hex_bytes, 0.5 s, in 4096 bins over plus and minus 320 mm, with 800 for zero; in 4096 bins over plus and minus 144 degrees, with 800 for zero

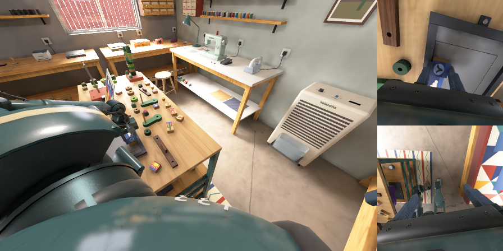R 374 245 33, 0 100 0, 77 0 -64, 110. L -307 523 432, 1 100 -1, -82 0 -57, 39. Base. Head 39 44. Camera 564, 0 69 72, 100 0 0

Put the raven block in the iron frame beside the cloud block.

8008008008008008000007E37E181E800800800BD2800800800800800
